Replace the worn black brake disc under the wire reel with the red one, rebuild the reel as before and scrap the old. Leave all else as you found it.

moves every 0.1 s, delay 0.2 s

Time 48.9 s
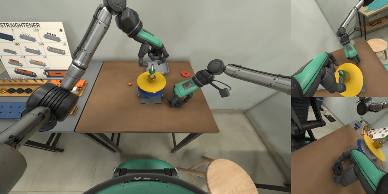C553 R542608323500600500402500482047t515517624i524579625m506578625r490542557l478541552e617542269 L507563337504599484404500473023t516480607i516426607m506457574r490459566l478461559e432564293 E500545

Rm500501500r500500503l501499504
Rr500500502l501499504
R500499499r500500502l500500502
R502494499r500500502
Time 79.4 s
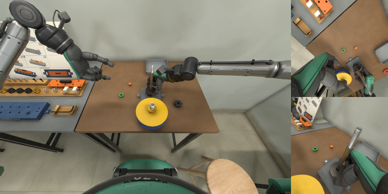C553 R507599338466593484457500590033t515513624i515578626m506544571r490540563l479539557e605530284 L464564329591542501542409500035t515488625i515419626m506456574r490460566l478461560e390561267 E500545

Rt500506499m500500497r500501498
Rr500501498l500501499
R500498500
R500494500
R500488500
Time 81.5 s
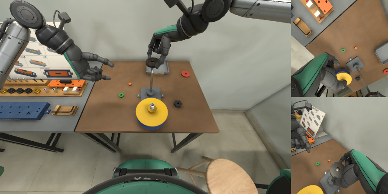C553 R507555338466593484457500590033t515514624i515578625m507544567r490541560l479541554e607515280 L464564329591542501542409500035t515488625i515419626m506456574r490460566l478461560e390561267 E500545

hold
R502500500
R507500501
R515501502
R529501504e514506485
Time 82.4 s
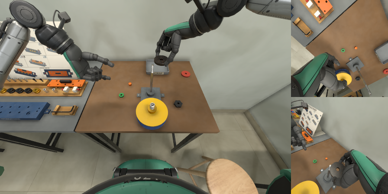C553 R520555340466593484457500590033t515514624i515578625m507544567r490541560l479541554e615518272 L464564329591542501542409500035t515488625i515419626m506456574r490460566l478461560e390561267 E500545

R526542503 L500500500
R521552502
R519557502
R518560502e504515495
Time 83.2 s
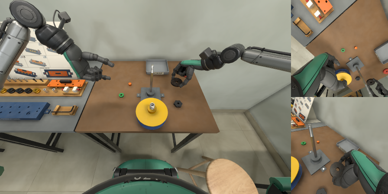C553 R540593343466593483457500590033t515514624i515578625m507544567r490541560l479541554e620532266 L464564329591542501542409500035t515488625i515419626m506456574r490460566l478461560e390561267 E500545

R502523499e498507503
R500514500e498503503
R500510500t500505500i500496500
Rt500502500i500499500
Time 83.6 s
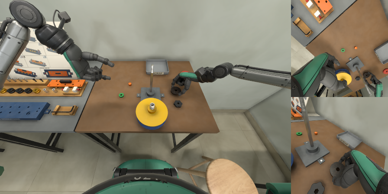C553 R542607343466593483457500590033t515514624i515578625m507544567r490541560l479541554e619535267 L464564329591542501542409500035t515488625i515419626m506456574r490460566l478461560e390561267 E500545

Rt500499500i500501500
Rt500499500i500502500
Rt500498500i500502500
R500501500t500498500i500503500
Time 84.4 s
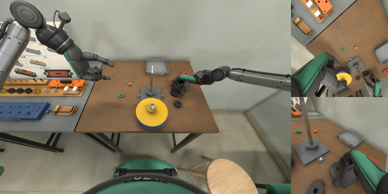C553 R542608344466593484457500590042t515507624i515585625m507544569r490541561l478540555e619535268 L464564329591542501542409500035t515488625i515419626m506456574r490460566l478461560e390561267 E500545

R500499500l501499502
R500493500r500500502l500500502
R500484500t500503500i500498500
R501474503t500508500i500493500m500500498r500500499l500501499
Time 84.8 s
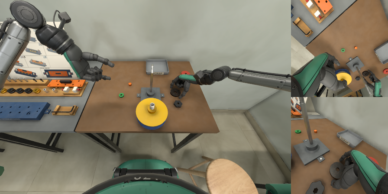C553 R542608344466593484457500590047t515504624i515589625m507544574r490540565l479539559e619535267 L464564329591542501542409500035t515488625i515419626m506456574r490460566l478461560e390561267 E500545

R504470507t500503500i500498500m500500501r500500501l501500500
R510476516r500500501
R516486526r500500501l500500501
R522496538
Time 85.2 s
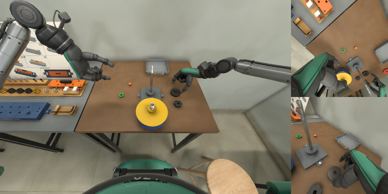C553 R544597347466593484457500590041t515508624i515586625m507544574r490540566l479539559e619533267 L464564329591542501542409500035t515488625i515419626m506456574r490460566l478461560e390561267 E500545

R527500546e485504523
R530501551e480506527
R531500551e476508530
R529500547e472510531
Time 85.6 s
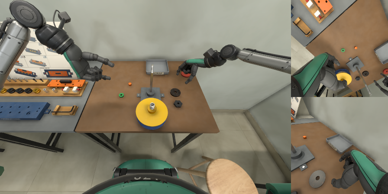C553 R554596364466593483457501590042t515508624i515586625m506544574r490540566l479539560e613534275 L464564329591543501543409501035t515488625i515419626m506456574r490460566l478461560e390561267 E500545

R526502542e469510530
R519504532
R513507521
R507511511
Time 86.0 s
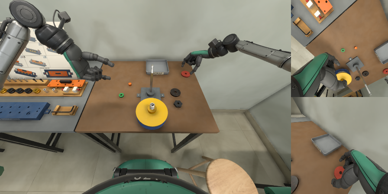C553 R564597381466592483456500590042t515508624i515586625m506544574r490540566l479539560e601539287 L464564329591543501543409500035t515488625i515419626m506456574r490460566l478461560e390561267 E500545

R503513504
R501510500
hold
R500500500
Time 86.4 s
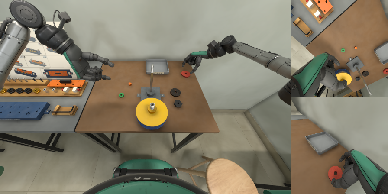C553 R566601384466593483457500590042t515508624i515586625m506544574r490540566l479539560e597542289 L464564329591542501542409500035t515488625i515419626m506456574r490460566l478461560e390561267 E500545

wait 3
R500504498
R500509497
R500513496
R500514496
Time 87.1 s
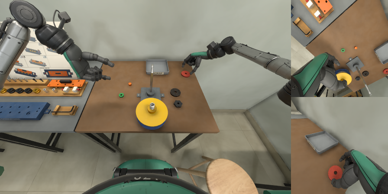C553 R566603384466593483457500590042t515508624i515586625m506544574r490540566l479539560e597543289 L464564329591542501542409500035t515488625i515419626m506456574r490460566l478461560e390561267 E500545

R500513497
R500510499
R500505500
hold
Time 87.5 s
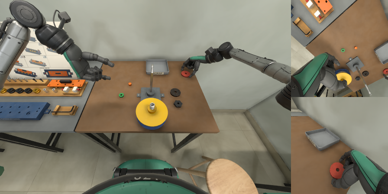C553 R566608383466593484457500590042t515508624i515586625m506544574r490540566l479539560e597545288 L464564329591542501542409500035t515488625i515419626m506456574r490460566l478461560e390561267 E500545

hold
Rt500506500i500495500
hold
Ri499495500
Rt499504500i499495500
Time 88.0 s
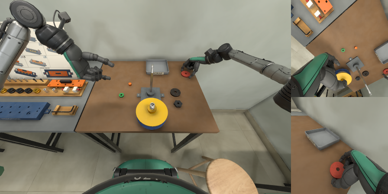C553 R566608383466593484457500590039t516510624i516584625m506544574r490540566l479539560e597545289 L464564329591542501542409500035t515488625i515419626m506456574r490460566l478461560e390561267 E500545

Rt499504500i499495500
Rt499504500i500495500
Rt499504500i500495500
Rt499504500i500495500
Ri500499500
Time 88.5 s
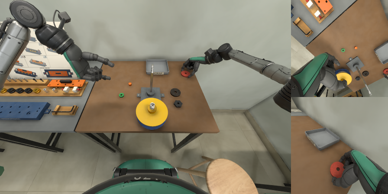C553 R566608383466593484457500590035t516513624i515581625m506544574r490540566l479539560e597545289 L464564329591542501542409500035t515488625i515419626m506456574r490460566l478461560e390561267 E500545

Ri500496500m500500499r500500499l500500499
Rt499505500i500494500m500500497r500500497l500500497
hold
Rm500500497r500500497l501500497
Rt499506500m500500497r500500497
Ri500494499m500500497l500501498
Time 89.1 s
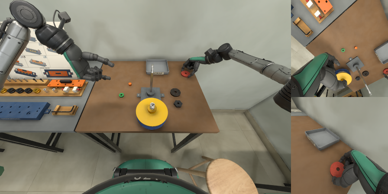C553 R566608383466593484457500590034t516514624i515581626m507544571r490540563l479539557e597545289 L464564329591542501542409500035t515488625i515419626m506456574r490460566l478461560e390561267 E500545

hold
Rm500500498r500501498l500501499
R500502499
R500499499
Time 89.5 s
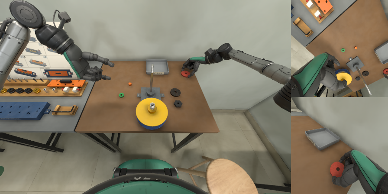C553 R566608383466593484457500590033t516514625i515580625m507544568r490540561l478540555e597545289 L464564329591542501542409500035t515488625i515419626m506456574r490460566l478461560e390561267 E500545

R500493500
R500484500
R500478500
R500478499
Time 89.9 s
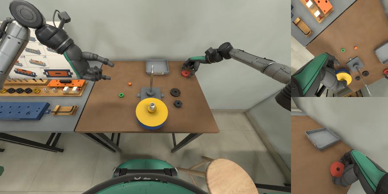C553 R566605383466593484457500590033t515514625i515580625m507544567r490541560l479541554e598544288 L464564329591542501542409501035t515488625i515419626m506456574r490460566l478461560e390561266 E500545

R500484500
R500492500
R500498500
Rt501506499i501494500m500500499r500501499l500500499
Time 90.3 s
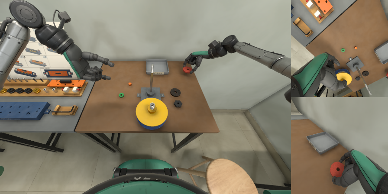C553 R566599383466593484457500590033t515514625i515580625m507544567r490541560l479541554e600541287 L464564329591542501542409500035t515488625i515419626m506456574r490460566l478461560e390561267 E500545

hold
hold
hold
R499499500
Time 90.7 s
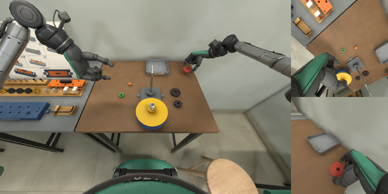C553 R566599383466593484457500590033t515514624i515580625m507544566r490542559l478541553e600541287 L464564329591542501542409500035t515488625i515419626m506456574r490460566l478461560e390561267 E500545

hold
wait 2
R497495497e504494498
R493490494e508490495
R487482490
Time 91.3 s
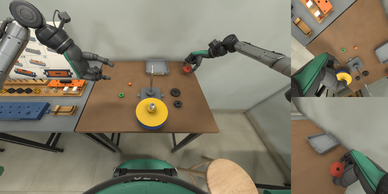C553 R565599383466593484457500590033t515514624i515580625m507544566r490542559l478541553e600540287 L464564329591542501542409500035t515488625i515419626m506456574r490460566l478461560e390561267 E500545

R482476486
R478470483
R477469482
R477468483
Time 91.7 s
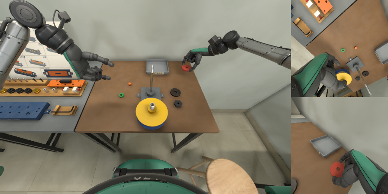C553 R560591378466593484457500590033t515514624i515580625m507544566r490542559l478541553e606534283 L464564329591542501542409500035t515488625i515419626m506456574r490460566l478461560e390561267 E500545

R477468483
R477468483e506482493
R476468482
R476468482
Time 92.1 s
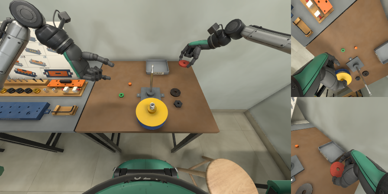C553 R550578371466593484457500590033t515514624i515580625m507544566r490542559l478541553e610528279 L464564329591542501542409500035t515488625i515419626m506456574r490460566l478461560e390561267 E500545

R476468483
R477468483
R477468483
R475471482e499485498
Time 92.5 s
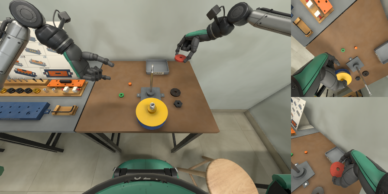C553 R541565364466593484457500590033t515514624i515580625m507544566r490542559l478541553e611522277 L464564329591542501542409500035t515488625i515419626m506456574r490460566l478461560e390561267 E500545

R474475481e499484498
R474482480
R474489480
R474495480
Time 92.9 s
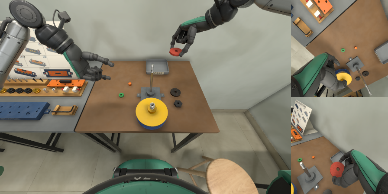C553 R531554356466593484457500590033t515514624i515580625m507544566r490542559l478541553e611516276 L464564329591542501542409500035t515488625i515419626m506456574r490460566l478461560e390560267 E500545

R474498481t502506500
R473500480
R473501480
R473501480
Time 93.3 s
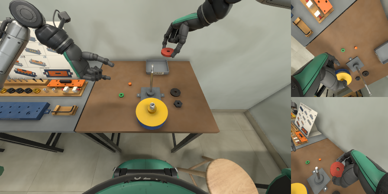C553 R520552348466593484457500590033t516514625i515580625m507544566r490542559l478541553e609514277 L464564329591542501542409500035t515488625i515419626m506456574r490460566l478461560e390561267 E500545

R475501481e493491504
R480501484
R486500489
R493500495t499506499
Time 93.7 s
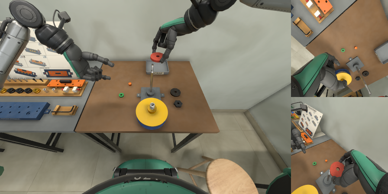C553 R510553340466593484457500590033t517514625i515580625m507544566r490542559l478541553e607511278 L464564329591542501542409500035t515488625i515419626m506456574r490460566l478461560e390561267 E500545

hold
hold
hold
R500504499
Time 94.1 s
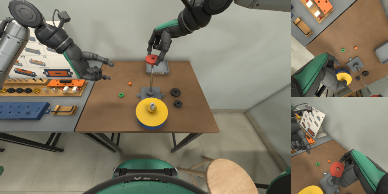C553 R507553338466593484457500590033t516514624i515580625m507544566r490542559l478541553e606511279 L464564329591542501542409500035t515488625i515419626m506456574r490460566l478461560e390560267 E500545

R500508498
R500511498
R500510499
R500509499
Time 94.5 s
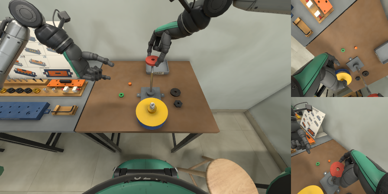C553 R507555338466593484457500590033t516514624i515580625m507544566r490542559l478541553e607512279 L464564329591542501542409500035t515488625i515419626m506456574r490460566l478461560e390560267 E500545

R500507499
hold
R500501500
R500500500
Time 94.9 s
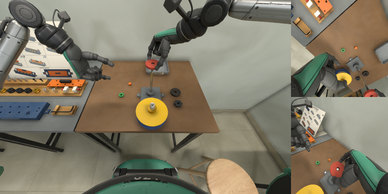C553 R507559337466593484457500590033t516514624i515580625m507544566r490542559l478541553e607513279 L464564329591542501542409500035t515488625i515419626m506456574r490460566l478461560e390560267 E500545

hold
R500501500
R500506500
R500513500
R500521499
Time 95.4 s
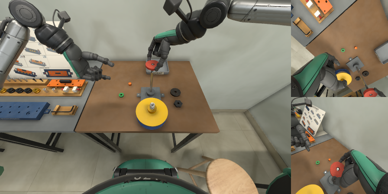C553 R507560338466593484457500590033t516514624i515580625m507544566r490542559l478541553e607513279 L464564329591542501542409500035t515488625i515419626m506456574r490460566l478461560e390561267 E500545

R500526499e500506502
R500529499e498505503
R500529500
R500530500
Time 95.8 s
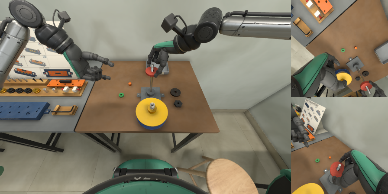C553 R507570338466593483457500590033t516514624i515580625m507544566r490542559l478541553e607516280 L464564329591542501542409500035t515488625i515419626m506456574r490460566l478461560e390561267 E500545

R500530500
R501529499
R501529499
R500529500
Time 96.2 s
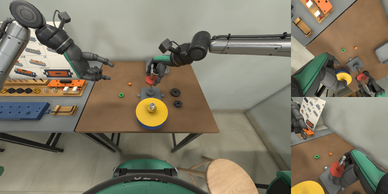C553 R507582338466593483457500590033t516514624i515580625m507544566r490542559l478541553e606521282 L464564329591542501542409501035t515488625i515419626m506456574r490460566l478461560e390561267 E500545

R500529500e495509506
R500525500
R500520499
R500514499
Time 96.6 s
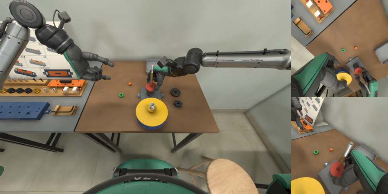C553 R507594338466593483457500590033t516514624i515580625m507544566r490542559l478541553e605525283 L464564329591542501542409501035t515488625i515419626m506456574r490460566l478461560e390561267 E500545

R500510500t500504500i500496500
R501505500t500501500i500498500
R501502500t500499500i500501500
Rt500499500i500501500
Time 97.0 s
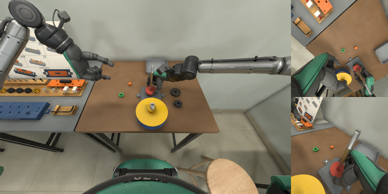C553 R507598338466593484457500590033t516514624i515581625m507544566r490542559l478541553e605527284 L464564329591542501542409500035t515488625i515419626m506456574r490460566l478461560e390560267 E500545

Rt500498500i500502500
Rt500497500i500502500
Rt500494500i500505500m500500501r500500501l500500501
Rt500492500i500506500m500500504r500500502l500498503
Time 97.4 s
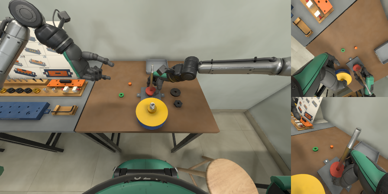C553 R507599338466593484457500590036t516512624i515583625m507544566r490542559l478541553e605527284 L464564329591542501542409500035t515488625i515419626m506456574r490460566l478461560e390561267 E500545

Ri500505500m500500506l500499504
Rt499497500m500500505r500500502l501499504
Rm500500503r500500502 L500500499
Rm500500502 L501504496500500498500
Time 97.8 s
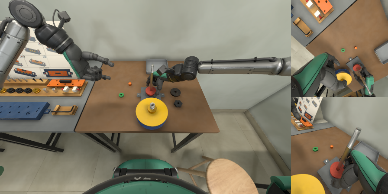C553 R507598338466593484457500590047t516504624i515589625m507544572r490542561l478539557e605527284 L464564329591542501542409500035t515488625i515419626m506456574r490460566l478461560e390561267 E500545

Rr499500502l500500501 L503510491500500496500
Rl500500501 L506520481500500492500
Rr500500502 L509528472500500489500
L510534466500500487500
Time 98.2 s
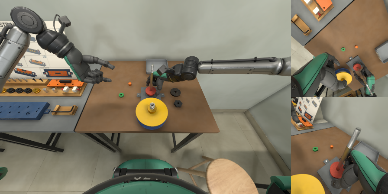C553 R507598338466593484457500590047t515504624i515589625m507544574r490542564l479539559e605527284 L465568325593537501537407500035t515488625i515419626m506456574r490460566l478461560e388563261 E500545

R500498499r500499501 L511537464500500486500
R500493500r500499501 L511537465500500486500
R502488501 L512535468500500487500
R508487504r500499501 L514532475500500490500
